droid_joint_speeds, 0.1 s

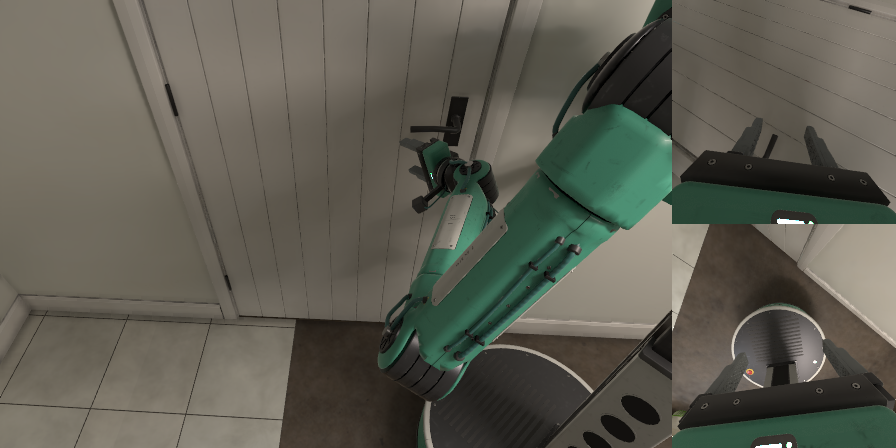R joints 12 22 -78 83 18 -65 71, 265 -77 727, 0 0 -100, 0 -100 0, 110. L joints 10 31 -63 115 -41 -56 -4, 497 63 1048, 91 -20 -35, 38 13 92, 62. Torso joints 918. Camera -5 720 1721, 51 -44 -74, -66 -75 -1

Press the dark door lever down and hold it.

[-0.05, 0.05, 0.00, -0.06, -0.03, 0.12, -0.01, 0.00, 0.04, -0.38, -0.20, -0.47, -0.79, 0.26, 0.03, 0.44, 0.000]
